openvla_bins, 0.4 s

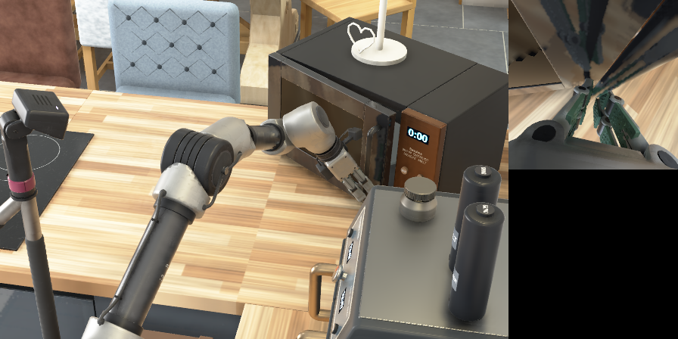R 254 43 2003, 56 58 59, 29 53 -80, 13. Camera 1249, 0 -83 -56

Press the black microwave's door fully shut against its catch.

142 122 137 128 118 121 0
